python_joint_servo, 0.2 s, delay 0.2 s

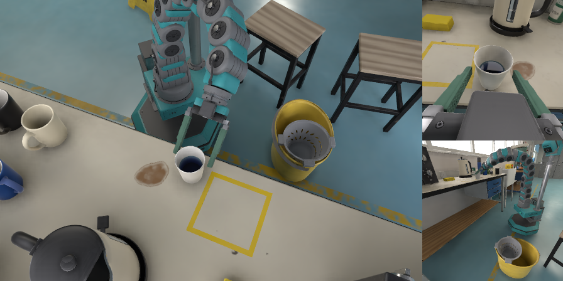R joints 1 2 -9 19 -32 20 61, 632 -106 862, 59 -63 -50, -73 -69 1, 80. Torso joints 141. Camera 969 -201 1549, -45 19 -87, 39 92 0
arm.servo_j([0.012, 0.039, -0.150, 0.330, -0.565, 0.354, 1.059])
arm.gripper.move(0.080)
torso.move(0.141)

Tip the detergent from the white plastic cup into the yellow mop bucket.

arm.servo_j([0.063, 0.055, -0.141, 0.334, -0.580, 0.324, 1.072])
arm.gripper.move(0.071)
